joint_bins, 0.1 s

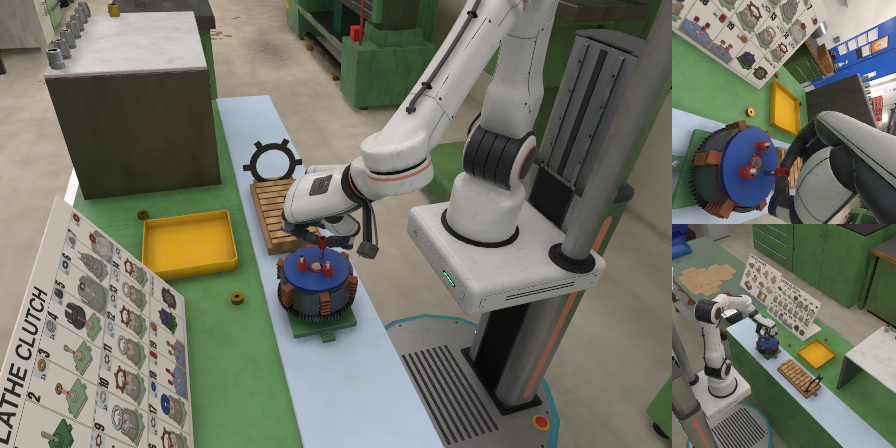R joints -32 0 127 -70 82 59, 441 59 968, -27 -36 -89, 82 -57 -2, 2, tips 26 50 154, 26 81 158, 9 65 89, -15 61 80, -31 60 72. Torso joints 489. Base. Camera 642 705 1498, -26 -77 -59, -95 30 4

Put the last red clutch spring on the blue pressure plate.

129 129 128 128 127 128 0 128 128 128 128 128 128 128 128 128 128 128 128 128 128 128 128 128 128 128
